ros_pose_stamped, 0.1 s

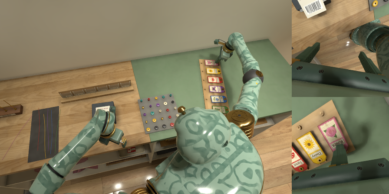R 492 -673 31, 15 10 -98, 59 -81 1, 0. L 398 204 183, 0 -1 -100, -86 -50 0, 110. Base. Camera 129 242 964, 39 -32 -86, -60 -80 2
right_pose: {position: {x: 0.4920, y: -0.6729, z: 0.0305}, orientation: {x: -0.948, y: -0.307, z: -0.085, w: 0.024}}
right_gripper: {position: 0.0000}
left_pose: {position: {x: 0.3979, y: 0.2039, z: 0.1834}, orientation: {x: 0.867, y: -0.498, z: 0.003, w: 0.003}}
left_gripper: {position: 0.1100}
base: {forward: 0.0000, left: 0.0000, turn_left: 0.000}

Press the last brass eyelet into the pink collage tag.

right_pose: {position: {x: 0.4926, y: -0.6730, z: 0.0329}, orientation: {x: -0.948, y: -0.308, z: -0.081, w: 0.028}}
left_pose: {position: {x: 0.3997, y: 0.2016, z: 0.1838}, orientation: {x: 0.867, y: -0.498, z: 0.002, w: 0.002}}
